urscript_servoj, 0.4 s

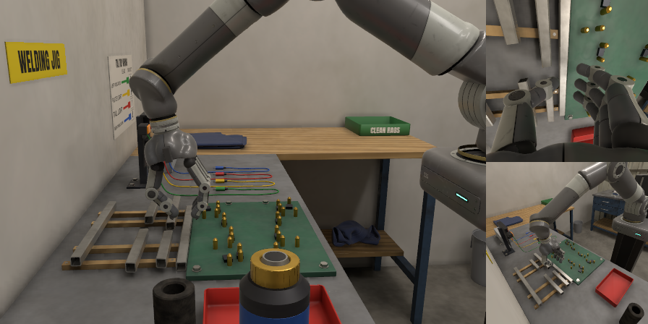R joints 8 50 -16 78 -11 74 135, 632 -197 77, -19 0 -98, -98 -1 19, 28, tips 0 -27 175, 30 25 178, 0 25 178, -30 25 178. Torso joints 809. Base. Camera 548 740 417, -5 -97 -25, -100 5 0
servoj([0.1333, 0.8769, -0.2714, 1.3699, -0.1971, 1.2947, 2.3549])
rq_move(208)
set_thumb([0.000, -0.027, 0.175])
set_index([0.030, 0.025, 0.178])
set_middle([0.000, 0.025, 0.178])
set_ring([-0.030, 0.025, 0.178])
set_torso([0.809])
set_base([0.000, 0.000, 0.0000])

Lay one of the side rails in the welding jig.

servoj([0.1369, 0.9424, -0.2656, 1.3669, -0.1565, 1.2212, 2.3746])
rq_move(207)
set_base([0.000, 0.000, -0.0003])
